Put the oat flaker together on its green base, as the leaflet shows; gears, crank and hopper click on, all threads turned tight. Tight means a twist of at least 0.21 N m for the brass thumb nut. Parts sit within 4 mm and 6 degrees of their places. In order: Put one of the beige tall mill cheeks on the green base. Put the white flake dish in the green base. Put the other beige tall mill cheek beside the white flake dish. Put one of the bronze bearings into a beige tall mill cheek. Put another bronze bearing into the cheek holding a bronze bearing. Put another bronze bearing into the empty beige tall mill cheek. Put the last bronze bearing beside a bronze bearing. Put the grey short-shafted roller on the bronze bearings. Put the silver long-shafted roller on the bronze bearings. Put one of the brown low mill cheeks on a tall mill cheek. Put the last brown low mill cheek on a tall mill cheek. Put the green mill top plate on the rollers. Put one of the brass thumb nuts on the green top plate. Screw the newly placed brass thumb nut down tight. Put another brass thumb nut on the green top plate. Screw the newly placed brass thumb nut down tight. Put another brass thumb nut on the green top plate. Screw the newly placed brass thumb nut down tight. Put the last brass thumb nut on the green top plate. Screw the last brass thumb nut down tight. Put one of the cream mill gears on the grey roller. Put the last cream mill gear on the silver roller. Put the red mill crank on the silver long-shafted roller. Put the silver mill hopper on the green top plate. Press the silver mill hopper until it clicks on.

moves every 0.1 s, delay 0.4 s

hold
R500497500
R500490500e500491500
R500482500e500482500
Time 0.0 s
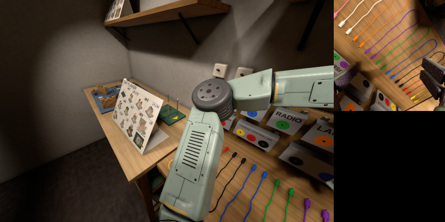C533 R604568271500600500400500501120e531538315

R500477500e500477500
R500478500e500478500
R500482500e500480501
R500491500e500488501
hold
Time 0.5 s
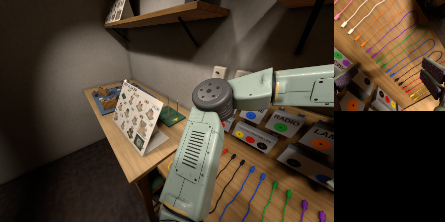C533 R604567271500600500400500501120e531539315

hold
R500499500
hold
hold
B500501500
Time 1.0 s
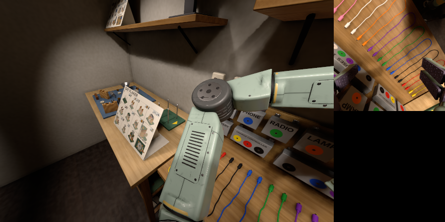C533 R604568271500600500400500501120e531538315

B501502499
B502505498
B503507497
B504509496
B505511496
B506513495
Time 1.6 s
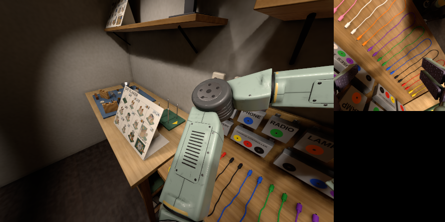C533 R604568271500600500400500501120e531538315

B507515494
B508518493
B508520492
B509522491
B510523491
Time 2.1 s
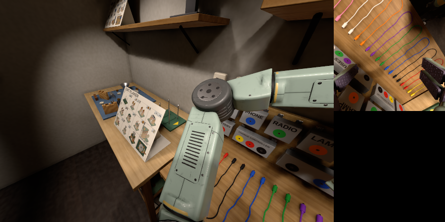C533 R604568271500600500400500501120e530538315

B511526490
B512527489
B513529488
B514531488
B514532487
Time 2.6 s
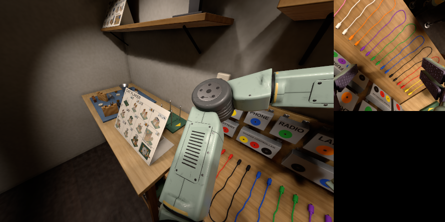C533 R604568271500600500400500501120e531538315

B514533487
B515534486
B516537485
B517538485
B517539485
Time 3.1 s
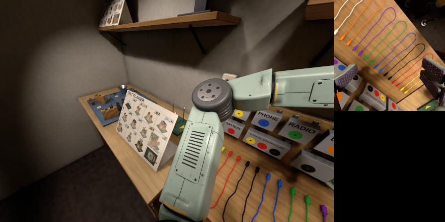C533 R604568271500600500400500501120e531538315

B518540484
B518541483
B519543482
B520544482
B520544483
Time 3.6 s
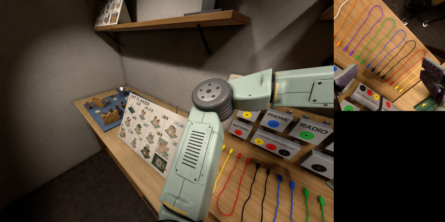C533 R604568271500600500400500501120e531538315

B520546482
B520546481
B521547481
B521548481
B521547481
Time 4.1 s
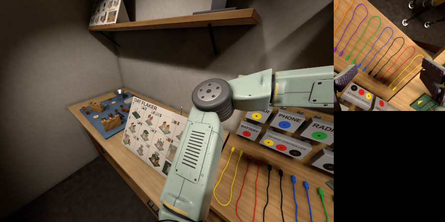C533 R604568271500600500400500501120e531538315

B521547481
B521548481
B521548481
B521547481
B522548481
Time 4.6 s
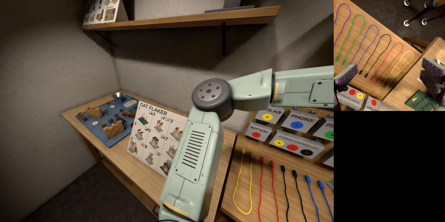C533 R604568271500600500400500501120e531538315

B521547481
B521547481
B521547481
B521547481
B520546481
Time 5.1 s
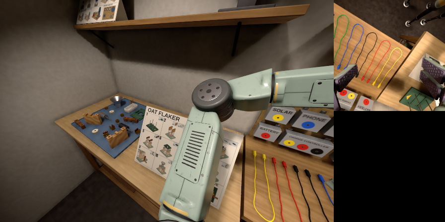C533 R604568271500600500400500501120e531538315

B520545482
B519543483
B519543483
B518542483
B518541484
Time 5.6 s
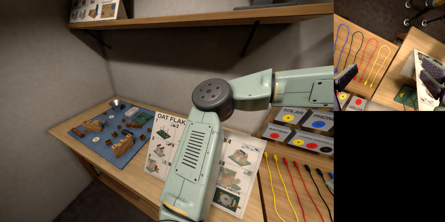C533 R604568271500600500400500501120e531538315

B518539484
B518539484
B516537485
B515536486
B515534487
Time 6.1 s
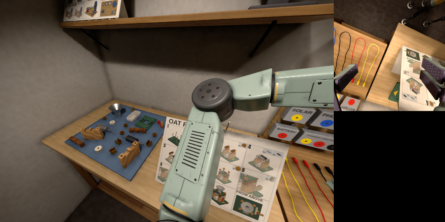C533 R604568271500600500400500501120e531538315

B515533487
B514531487
B513529488
B512527489
B511526490
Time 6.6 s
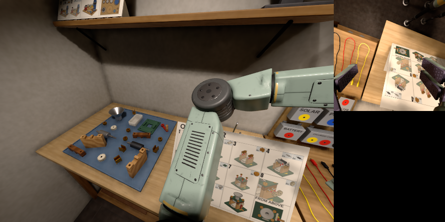C533 R604568271500600500400500501120e531538315

B510525490
B509522491
B509520492
B508518493
B507517493
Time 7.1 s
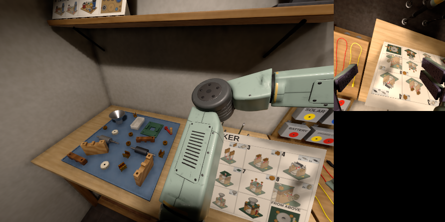C533 R604568271500600500400500501120e531538315

B506514494
B505512496
B504509497
B503507497
B502505497
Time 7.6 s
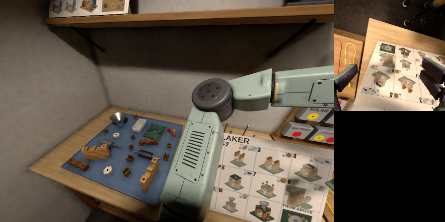C533 R604568271500600500400500501120e531538315

B502503498
hold
hold
hold
hold
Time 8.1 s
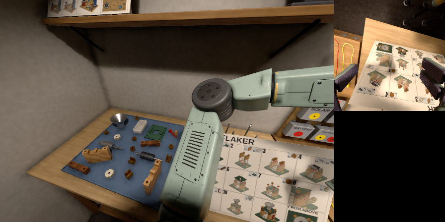C533 R604568271500600500400500501120e531538315

hold
R489500504
R477501507500501500487
R464503512500502500500
R456505514500504500477
R450508516500505500500
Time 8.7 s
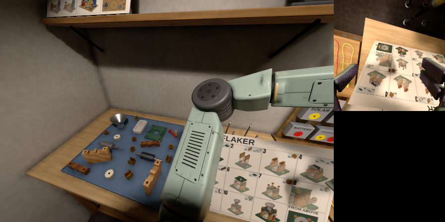C533 R604568271500600500400500501120e531538315

R448509517500505501479
R449510517500504501500
R449510517500505501485e444510506
R450511517500505501500e440507501
R450511516500505501480e438506495
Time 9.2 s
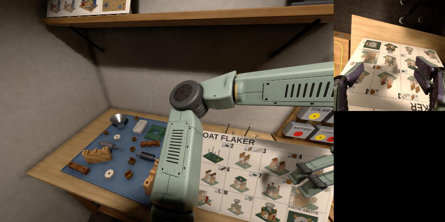C533 R585570277501600500400501506097e514542323

R450512516499505501500e436506489
R450512516499504502484e431502480
R450513516500504501500e431501472
R451513516500505501483e435506469
R451513516500505501500e437508463
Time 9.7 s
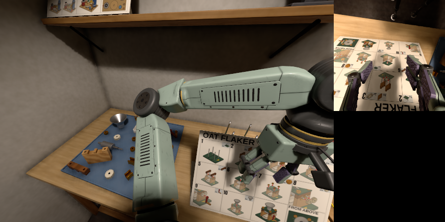C533 R558576286501600501401501515067e484549326

R450514516500505501500e438506454
R451514516500505501500e443504447
R450515516500505501500e447505441
R452516516500504501500e456505441
R452517516500504501500e462503438
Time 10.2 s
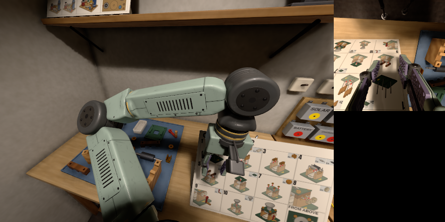C533 R532583295501600500403501523042e448552311

R452518515500505500500e471500436
R453519515501505500500e477501439
R455521515501505501500e482512454
R461522513501504501500e489514467
R473520510e494504473
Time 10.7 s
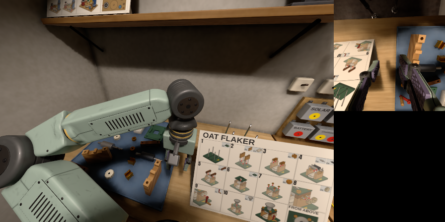C533 R506591303500600499405500531042e422555281

R484516505e497501483
R494510502e499502494
hold
R500500501
R500499500
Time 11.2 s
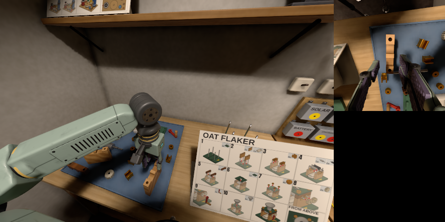C533 R485602310501600500407501538042e413560257

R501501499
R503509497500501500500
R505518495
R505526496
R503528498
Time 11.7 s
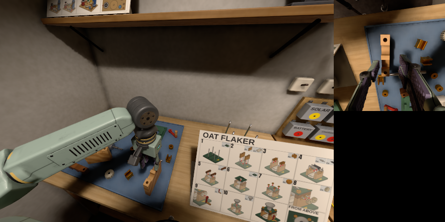C533 R483604310500600500407500538042e413560256

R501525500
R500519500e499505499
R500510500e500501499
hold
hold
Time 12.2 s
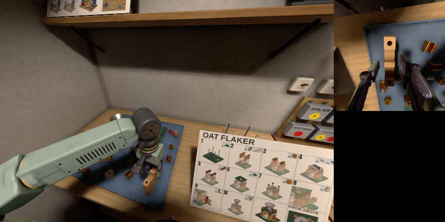C533 R485614309500600500408500539042e412565256

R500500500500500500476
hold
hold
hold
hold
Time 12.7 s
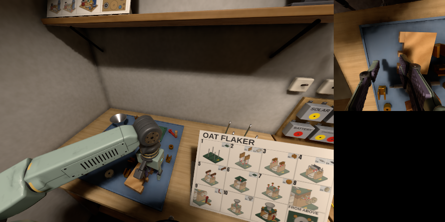C533 R485619309500600500408500539042e412566256

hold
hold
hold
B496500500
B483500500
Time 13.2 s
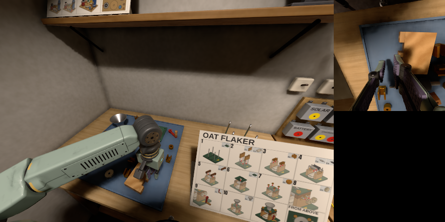C533 R485619309500600500408500539018e412566256

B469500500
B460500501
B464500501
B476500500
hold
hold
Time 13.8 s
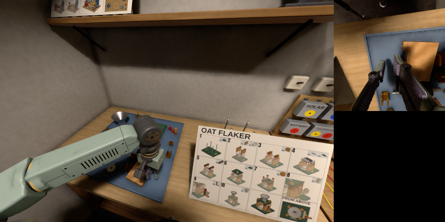C533 R485619309500600500408500539018e412566259

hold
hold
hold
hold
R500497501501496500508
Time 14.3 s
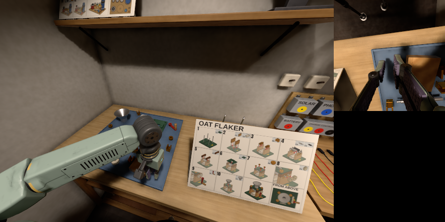C533 R485619309500600500408500539018e412566256

R500494501503491501524
R499493503504486502500
R499493505505482502538
R499494507506479502500
R498495508507479503539
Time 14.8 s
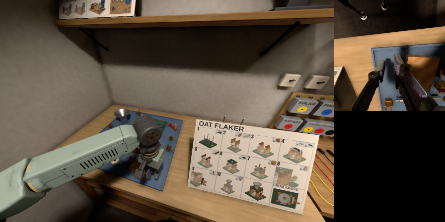C533 R485619309500600501406499535019e412566256

R498497509507478503500
R499498509507479502539
R498499509506479502500
R498499509506479502538e505488507
R497500510506478502500e505490510
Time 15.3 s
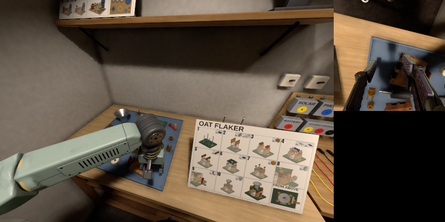C533 R484615312493599511400493501059e413558255

R497501509507478503530e504496514
R497501509507479503500e504500517
R498502509507479502500e502508520
R497503509507478502500e504502519
R497503508506478503500e508493518
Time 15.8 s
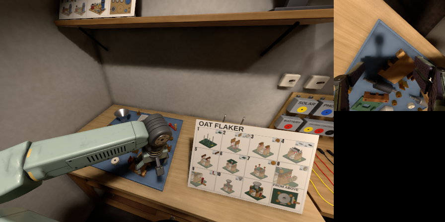C533 R483615317484597517408491461103e416551258

R497503508506479503500
R497504507506479503500
R497505507507480502500e505503519
R497505505506482502500e503511520
R497506504504486502500e502507515
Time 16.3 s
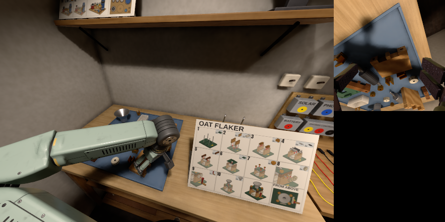C533 R482616321471594519431494428120e419550267

R497505502503490501500
hold
hold
R500500500500500501500
hold
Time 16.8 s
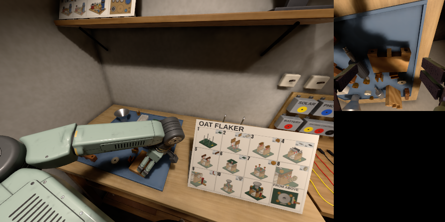C533 R480619324462591518457499410120e422551276

R500500500500500500500
R499502500
R497509501
R493517503499500499500
R490524505
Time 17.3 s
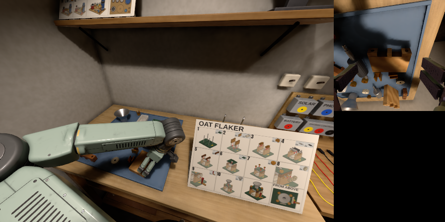C533 R480620324461590518459500409120e422550277

R489526505
R491522504
R493516503
R496509501
hold
